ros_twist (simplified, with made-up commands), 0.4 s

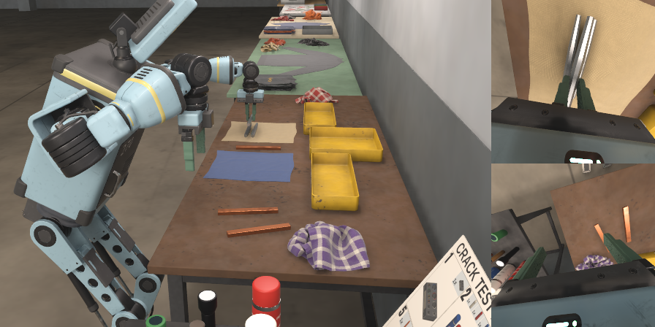R 393 -343 270, 0 0 -100, 0 100 0, 110. L 405 669 68, 0 -1 -100, 100 -1 0, 16. Base. Camera 661 -1459 701, -12 92 -37, 99 13 -1

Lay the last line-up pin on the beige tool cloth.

right_twist: {linear: {x: 0.000, y: 0.000, z: 0.000}, angular: {x: 0.00, y: 0.00, z: 0.00}}
right_gripper: {position: 0.110}
left_twist: {linear: {x: 0.000, y: 0.015, z: -0.010}, angular: {x: 0.01, y: 0.00, z: 0.02}}
left_gripper: {position: 0.000}
cmd_vel: {linear: {x: 0.000, y: 0.000}, angular: {z: 0.000}}
